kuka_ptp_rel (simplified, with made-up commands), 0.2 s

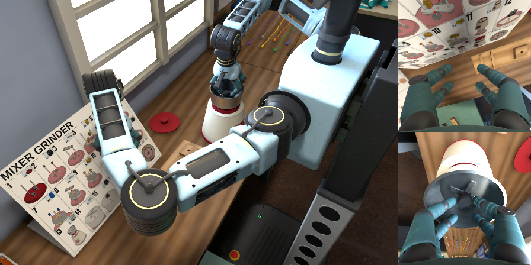R joints 107 20 -98 118 -78 98 -98, 341 -62 200, 6 -28 -96, 97 23 -1, 28, tips 18 -22 131, 19 22 131, -19 22 131, -19 -22 131. L joints 83 77 -74 110 -88 99 -70, 426 358 200, -1 0 -100, -23 -97 0, 43, tips 19 30 131, 19 -30 131, -19 -29 131, -19 30 131. Torso joints 668. Base. Camera -68 674 815, 42 -57 -70, -81 -58 0

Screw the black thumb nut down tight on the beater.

R: PTP_REL {A1 0.21, A2 2.76, A3 0.68, A4 4.87, A5 -5.59, A6 -3.14, A7 -21.29}
R: GRIP(28.3)
L: PTP_REL {A1 0.06, A2 -0.03, A3 0.04, A4 -0.04, A5 0.04, A6 0.09, A7 0.00}
L: GRIP(43.2)
